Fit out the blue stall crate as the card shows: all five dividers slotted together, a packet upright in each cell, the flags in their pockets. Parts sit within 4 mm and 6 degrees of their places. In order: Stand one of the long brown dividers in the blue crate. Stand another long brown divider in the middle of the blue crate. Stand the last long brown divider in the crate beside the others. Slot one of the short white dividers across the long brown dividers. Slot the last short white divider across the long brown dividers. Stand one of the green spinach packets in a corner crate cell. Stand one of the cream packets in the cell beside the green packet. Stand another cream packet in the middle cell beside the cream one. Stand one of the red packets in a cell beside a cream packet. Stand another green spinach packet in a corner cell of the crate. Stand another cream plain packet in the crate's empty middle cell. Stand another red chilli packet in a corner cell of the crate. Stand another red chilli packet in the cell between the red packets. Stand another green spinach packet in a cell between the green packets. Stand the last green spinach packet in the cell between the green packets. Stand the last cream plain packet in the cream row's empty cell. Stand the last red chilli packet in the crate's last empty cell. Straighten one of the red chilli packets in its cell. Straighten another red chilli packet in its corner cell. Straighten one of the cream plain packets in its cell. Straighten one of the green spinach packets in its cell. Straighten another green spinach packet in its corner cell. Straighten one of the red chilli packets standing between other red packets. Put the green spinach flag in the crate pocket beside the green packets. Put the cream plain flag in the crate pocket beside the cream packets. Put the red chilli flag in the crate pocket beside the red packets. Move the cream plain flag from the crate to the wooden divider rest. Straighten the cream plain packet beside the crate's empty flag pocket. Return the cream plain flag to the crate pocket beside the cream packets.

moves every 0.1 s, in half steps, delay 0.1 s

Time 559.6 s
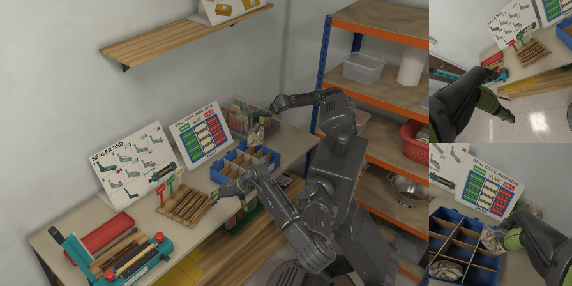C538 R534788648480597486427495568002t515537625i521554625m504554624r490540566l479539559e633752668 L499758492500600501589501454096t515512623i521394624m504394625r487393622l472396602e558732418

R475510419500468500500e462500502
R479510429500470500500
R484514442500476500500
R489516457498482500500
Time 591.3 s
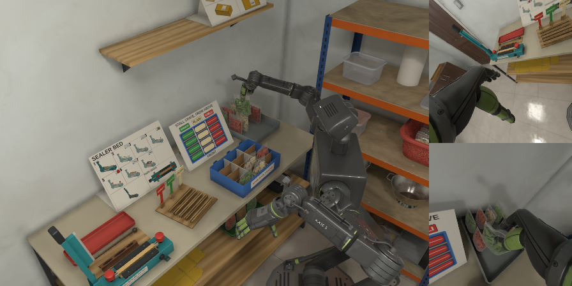C538 R519777711476597505502495600002t515537625i521554625m504554625r490540566l479539559e603752672 L521758458499600500599501487096t515512623i521394624m504394625r487393622l472396602e602732408

R468514405498462500500
R468514405498462500500
R468516405500464500500
R466516405500464500500
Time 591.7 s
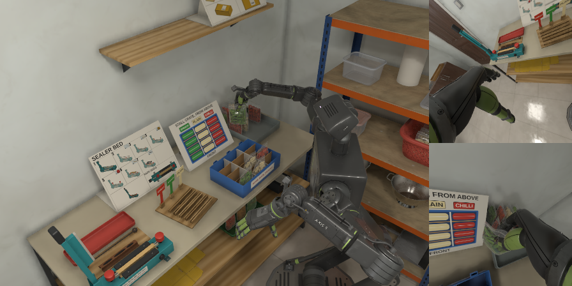C538 R511781690475597499474495596002t515537625i521554625m504554625r490540566l479539559e605753672 L521758458499600501599501487096t515512623i521394624m504394625r487393622l472396602e602732408

R468516405498464498500e487494499 Le502500500
R468514405498464498500
R466512407500464500500
R468514407500464500500
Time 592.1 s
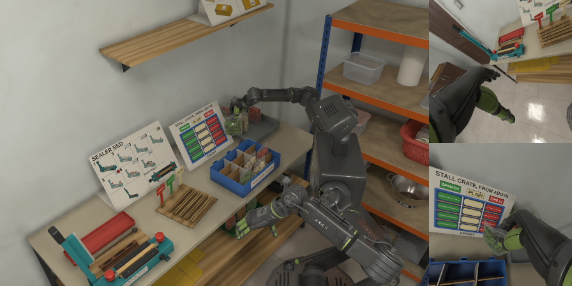C538 R504785668477597492449495586002t515537625i521554625m504554625r490540566l479539559e602753672 L521758458499600501599501487096t515512623i521394624m504394625r487393622l472396602e602732408

R468514405498464500500
R468514405498464500500
R468514405500464500500
R468514407500464502500
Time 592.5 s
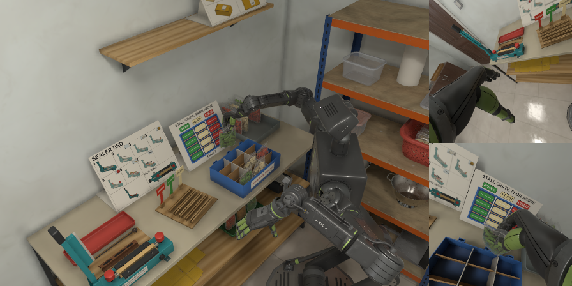C538 R497788647481597486427495568002t515537625i521554625m504554625r490540566l479539559e594753671 L521758458499600501599501487096t515512623i521394624m504394625r487393622l472396602e602732408

R470514414500468500500e457498489
R474512424500472500500e459494488
R479512437500476500500
R486514452498482500500
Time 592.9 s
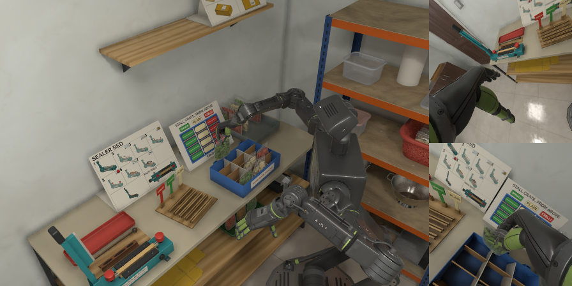C538 R490792629484597482413495550002t515537625i521554625m504554625r490540566l479539559e585753669 L521758458499600501599501487096t515512623i521394624m504394625r487393622l472396602e602732408

R493508475498490500500
hold
hold
hold
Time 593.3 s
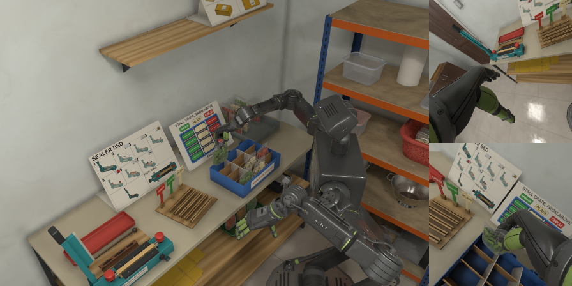C538 R489793624486597481410496544002t515537625i521554625m504554625r490540566l479539559e581754667 L521758458499600501599501487096t515512623i521394624m504394625r487393622l472396602e602732408

hold
hold
hold
hold
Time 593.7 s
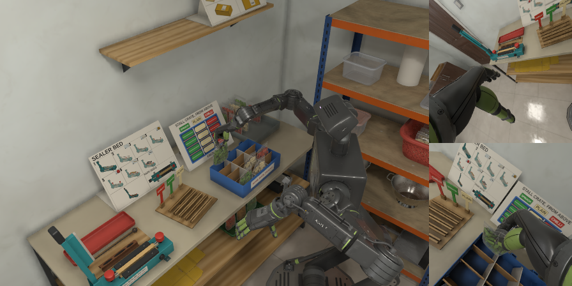C538 R489793624486597481410495544002t515537625i521554625m504554625r490540566l479539559e581754668 L521758458499600501599501487096t515512623i521394624m504394625r487393622l472396602e602732408

R503500504
hold
hold
hold
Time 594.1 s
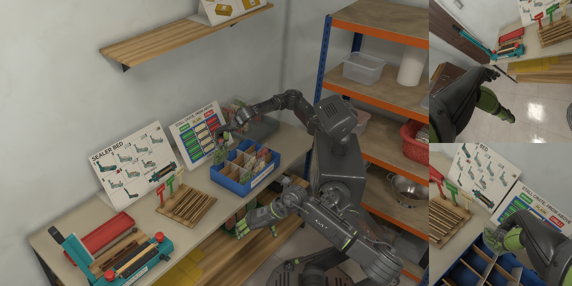C538 R489794625486597481410496544002t515537625i521554625m504554625r490540566l479539559e582754668 L521758458499600501599501487096t515512623i521394624m504394625r487393622l472396602e602732408

R501498496500496500500
R500500492500490500500
R498502490500488500500
R498502492500488500500
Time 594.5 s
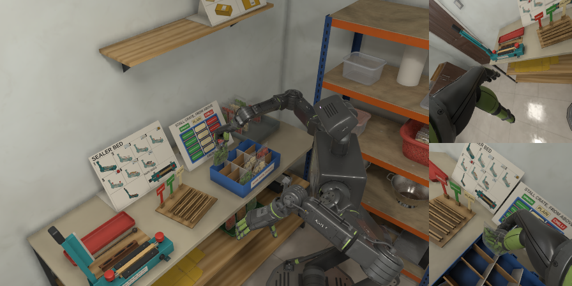C538 R489794624487597480408496540002t515537625i521554625m504554625r490540566l479539559e582754668 L521758458499600501599501487096t515512623i521394624m504394625r487393622l472396602e602732408

R498500492500488498500
R498500492500490498500
R501500494500494500500
hold
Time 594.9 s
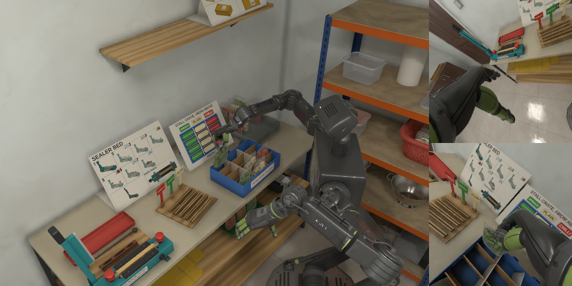C538 R489795622489597479405497532002t515537625i521554625m504554625r490540566l479539559e581754667 L521758458499600501599501487096t515512623i521394624m504394625r487393622l472396602e602732408

hold
hold
hold
hold
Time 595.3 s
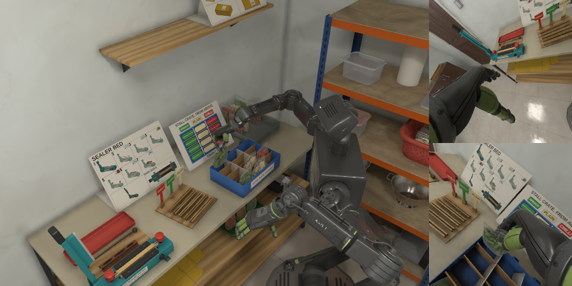C538 R489795622489597479405496532002t515537625i521554625m504554625r490540566l479539559e581754667 L521758458499600501599501487096t515512623i521394624m504394625r487393622l472396602e602732408

hold
hold
R498504502498502498500
R495512503495504495500
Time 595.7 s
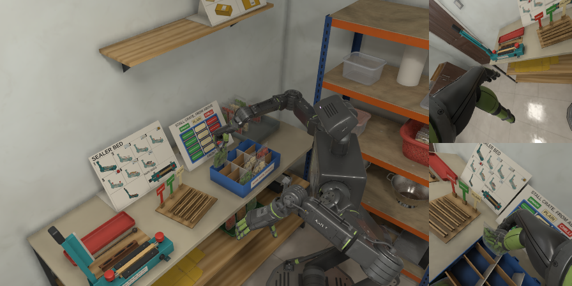C538 R489795622489597479405496532002t515537625i521554625m504554625r490540566l479539559e581754667 L521758458499600501599501487096t515512623i521394624m504394625r487393622l472396602e602732408

R495524503494502493500
R496532503494502493500
R499538506492502491500
R500538508488502492500
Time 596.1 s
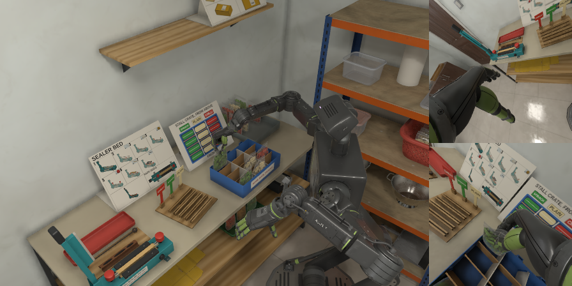C538 R488801622494596474406503534002t515537625i521554625m504554625r490540566l479539559e580756667 L521758458499600501599501487096t515512623i521394624m504394625r487393622l472396602e602732408

R501538512485502495500
R501538514481500496500
R505544515480500500500
R507550515482500504500
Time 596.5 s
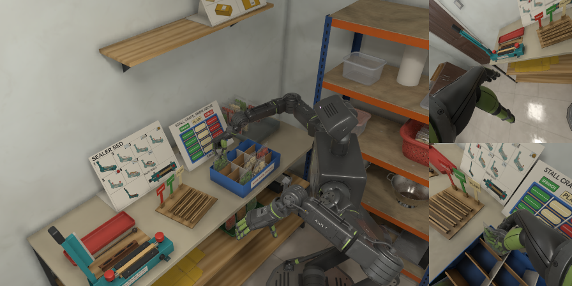C538 R487810624498593462407511534002t515537625i521554625m504554625r490540566l479539559e581759667 L521758458499600501599501487096t515512623i521394624m504394625r487393622l472396602e602732408

R509546512487500507500
R508534507491500506500
R505518503
R502504502498502502500
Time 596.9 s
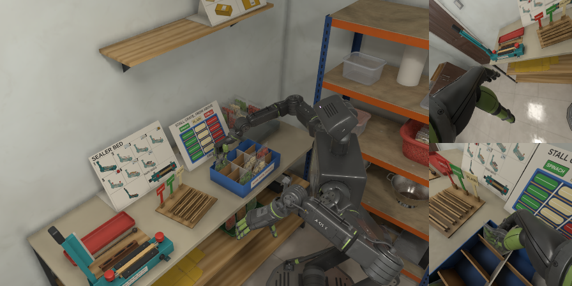C538 R489819626494589454406511533002t515537625i521554625m504554625r490540566l479539559e585762668 L521758458499600501599501487096t515512623i521394624m504394625r487393622l472396602e602732408

hold
R500500500500500500500
R500500500
hold
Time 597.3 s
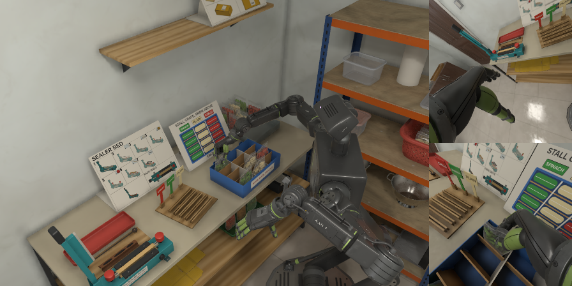C538 R489819626493589454406510533002t515537625i521554625m504554624r490540566l479539559e586763669 L521758458499600501599501487096t515512623i521394624m504394625r487393622l472396602e602732408

hold
hold
hold
hold
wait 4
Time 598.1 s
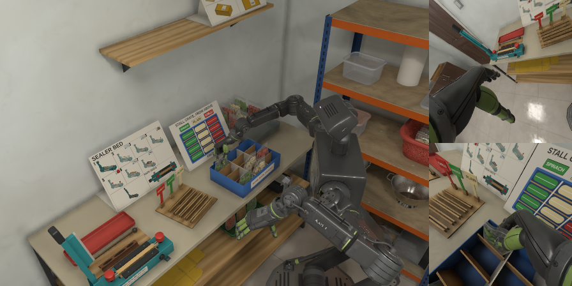C538 R489819626493589454406510533002t515537625i521554625m504554624r490540566l479539559e586763669 L521758458499600501599501487096t515512623i521394624m504394625r487393622l472396602e602732408

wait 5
Rt500488499i503515500m502515501
R500498500t500481499i504521499m503522500
Rt500481499i503521499m503519500
R500492500t500493500i501507500m501507500e498490500
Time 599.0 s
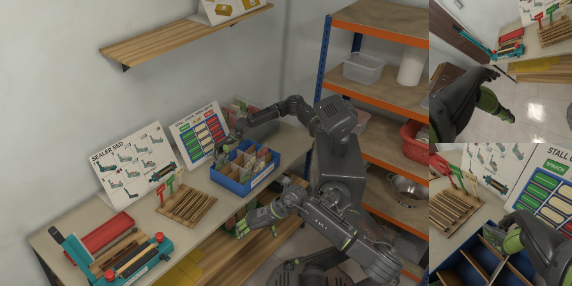C538 R489819626494589454406511533029t515525624i524570625m506567624r490540566l479539559e586763669 L521758458499600501599501487096t515512623i521394624m504394625r487393622l472396602e602732408

R498466500t500501500i499499501m500506502
R499438504i499496501
R504422511502506500500m499499500
R509418525502512500500
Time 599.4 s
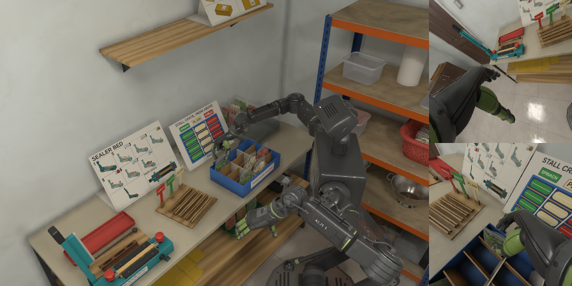C538 R489811627493589454406510534035t515522624i524572625m507573625r490540566l479539559e586760669 L521758458499600501599501487096t515512623i521394624m504394625r487393622l472396602e602732408

R516444548504522497500m500498500
R523478569503530495500
R524496577504534497500
R524500577505534497500
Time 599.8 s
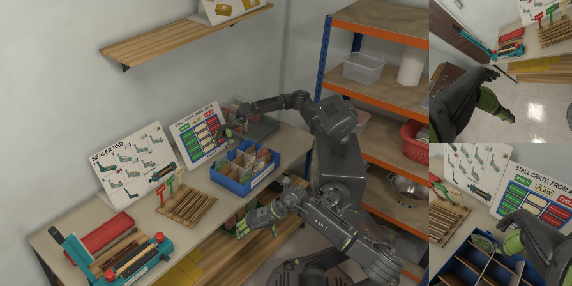C538 R492801638487590458415511551034t515522624i524571625m506571625r490540566l479539559e592757670 L521758458499600501599501487096t515512623i521394624m504394625r487393622l472396602e602732408

R524500575505534495500
R522498575505534497500
R522498575505534497500
R522498575505534497500
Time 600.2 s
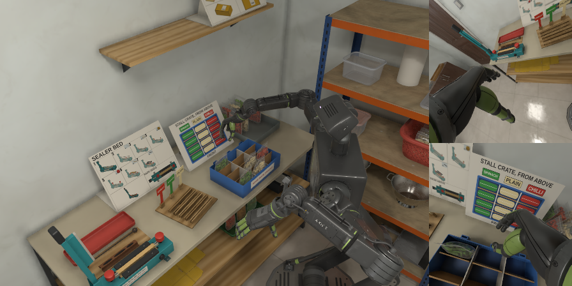C538 R497801656479592466431511572034t515522624i524571625m507571625r490540566l479539559e599756671 L521758458499600501599501487096t515512623i521394624m504394625r487393622l472396602e602732408

R522498575507536494500
R524498575507536494500
R524498575505534497500
R522498575505534497500
